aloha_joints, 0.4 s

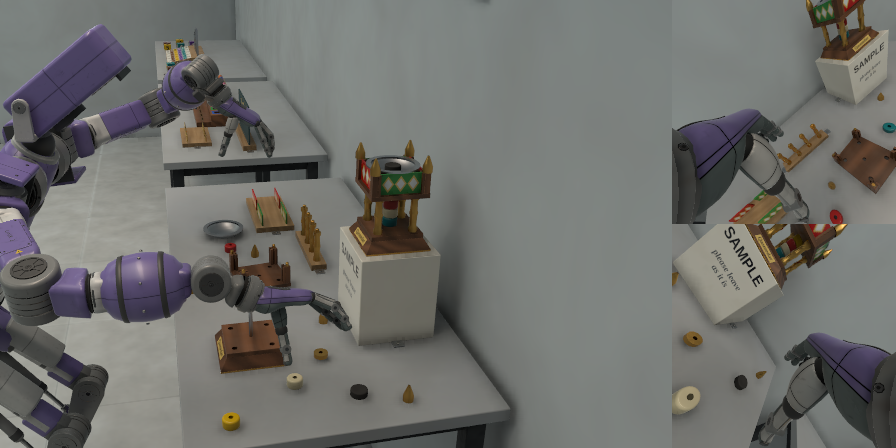R joints 102 65 -65 75 69 -30 -15, 700 -451 134, 48 -26 -84, 85 38 37, 96, tips 15 -12 123, 21 106 124, 4 106 125, -13 107 122. L joints 131 48 -66 106 72 -97 52, 553 182 287, 0 0 -100, -100 0 0, 96, tips 15 12 123, 21 -106 124, 4 -106 125, -13 -107 122. Torso joints 334. Base. Camera 644 -1532 833, 8 91 -40, 100 -7 2
[2.283, 0.839, -1.143, 1.844, 1.261, -1.692, 0.914, 1.00, 0.015, 0.012, 0.123, 0.021, -0.106, 0.124, 0.004, -0.106, 0.125, -0.013, -0.107, 0.122, 1.778, 1.133, -1.137, 1.305, 1.210, -0.532, -0.258, 1.00, 0.015, -0.012, 0.123, 0.021, 0.106, 0.124, 0.004, 0.106, 0.125, -0.013, 0.107, 0.122, 0.334, 0.000, 0.000, 0.000]

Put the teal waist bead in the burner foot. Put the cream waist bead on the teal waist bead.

[2.278, 0.841, -1.145, 1.846, 1.259, -1.688, 0.915, 1.00, 0.015, 0.012, 0.123, 0.021, -0.106, 0.124, 0.004, -0.106, 0.125, -0.013, -0.107, 0.122, 1.746, 1.018, -0.988, 1.087, 1.470, -0.875, -0.045, 1.00, 0.015, -0.012, 0.123, 0.021, 0.106, 0.124, 0.004, 0.106, 0.125, -0.013, 0.107, 0.122, 0.336, 0.000, 0.000, 0.000]
